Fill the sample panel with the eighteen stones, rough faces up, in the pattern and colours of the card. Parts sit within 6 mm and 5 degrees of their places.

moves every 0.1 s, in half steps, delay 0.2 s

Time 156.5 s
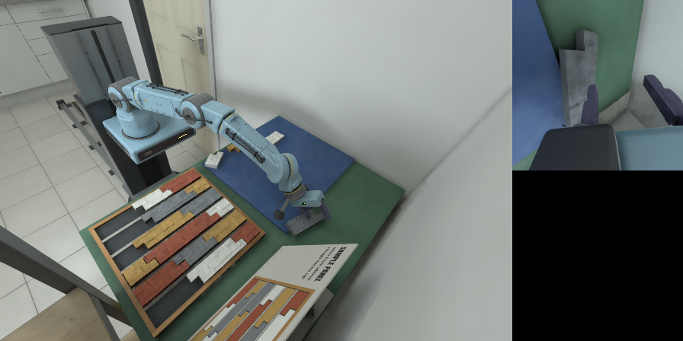C548 R556666347556574463562433459060e461613411

hold
hold
hold
R499512499
R494522497
R496526496
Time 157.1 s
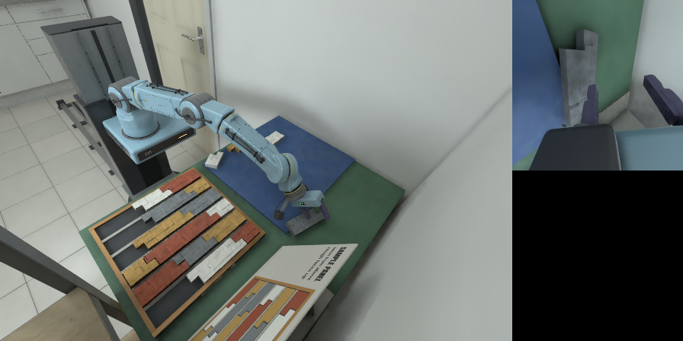C548 R556667346556574463562433459060e461613410

R497520500
R488514511500500503500
R474510521504500507500
R459510532507500510500
R449512536509500513500
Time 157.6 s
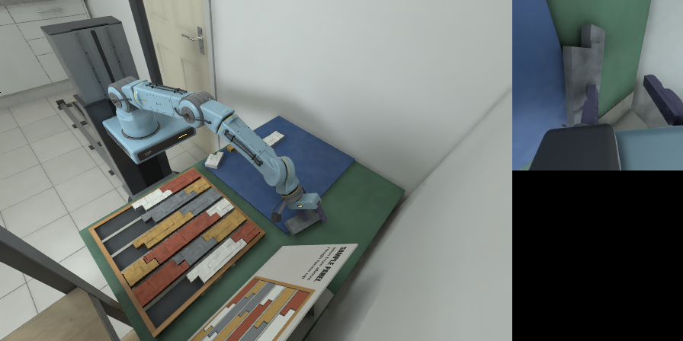C548 R553670348555575464563434459060e460609411

R444514540508500515500
R447514540508500515500
R447514540511500515500
R447514540511500515500
R444514543511500515500
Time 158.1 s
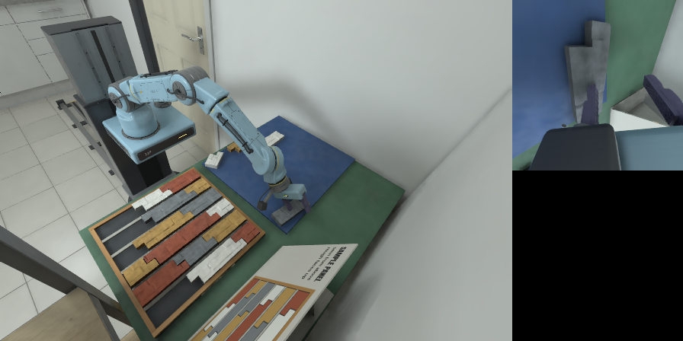C548 R540670358547582469569443455060e455591415

R444516543509500513500
R446516541509500513500
R447516540509500516500
R456516535508500515500
R466512525507500510500
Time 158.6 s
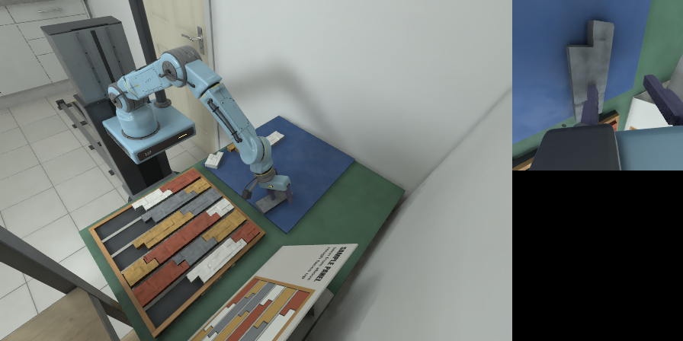C548 R526670368538589475574454451060e450579420

R481500515e497488511
R491486508503502506500
R496474504497510514500
R493470501492522524500
R493480507489530535500
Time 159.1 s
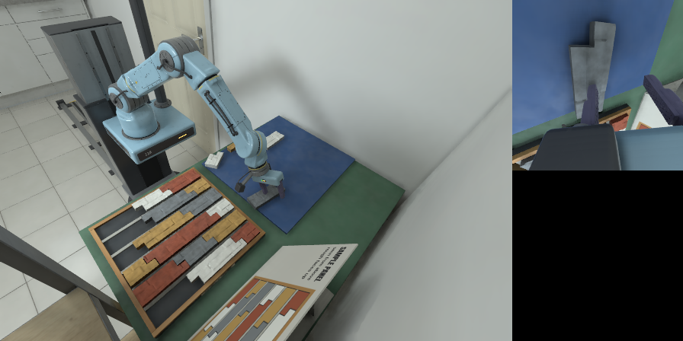C548 R521667371530592475576461448060e450576425

R487488509487538545500
R487492512485538546500
R487494512487532545500
R487496512491530543500
R488498514492528542500
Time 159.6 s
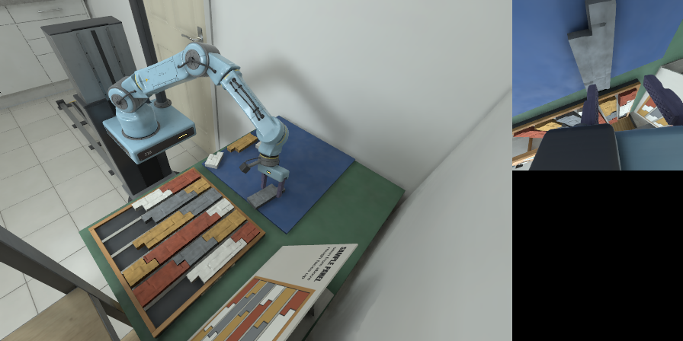C548 R517664374486591462567481429060e465588440

R488498514494526541500
R489500515497522535500
R491504514499518531500
R494510511499510520500
R497514508
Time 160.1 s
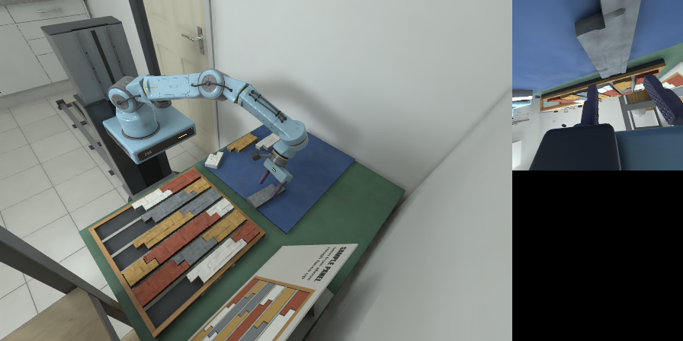C548 R515663377449578465554498416060e473610438

hold
R499504501
hold
hold
hold
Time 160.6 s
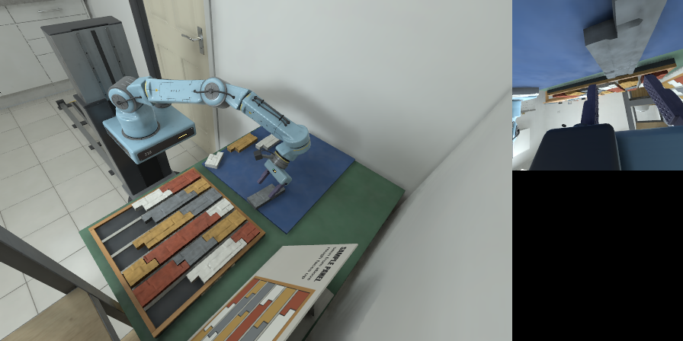C548 R514665379446577466553500415060e473612438

R502504496500494500500
R503508492500486500500
R503514492499486501500
R503518494499490501500
R501524499500494500500
R500524500
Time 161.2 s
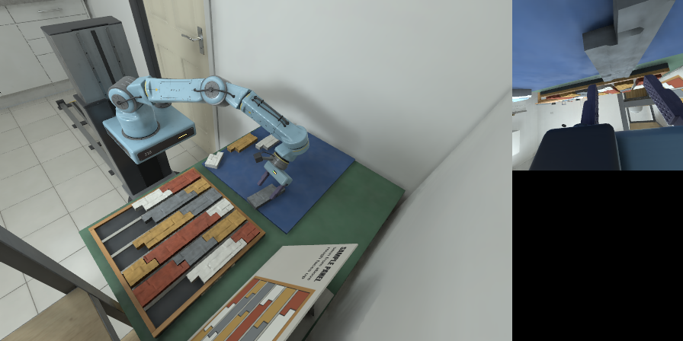C548 R515667377448576461559500420060e473612439

R500520500
R500514500
hold
hold
hold
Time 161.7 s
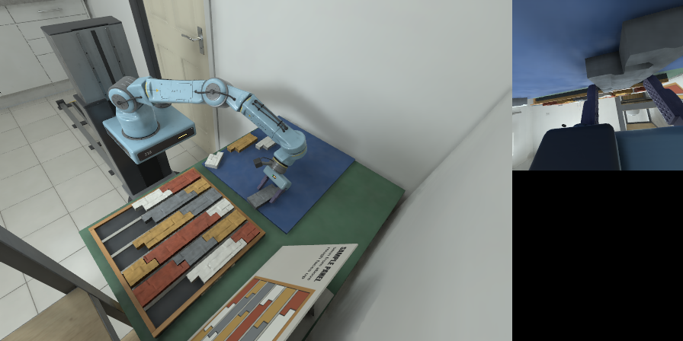C548 R515672377449576461561500421060e474613439

R500500500500500500483
hold
hold
hold
hold
